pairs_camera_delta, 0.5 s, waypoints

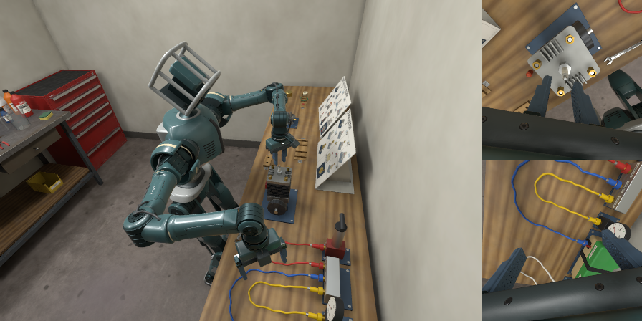R 66 300 706, 20 78 59, 93 -34 13, 110. L 171 0 1095, 9 77 63, -90 34 -27, 30. Base. Camera 992, -9 -77 -63

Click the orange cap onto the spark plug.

R: position x=+0 y=-1 z=+0 | L: position x=+15 y=-44 z=+45 rotation rx=-4.2 ry=-34.6 rz=-28.4 grip=+10 | base forward=+0 left=+1 turn_left=+0.0
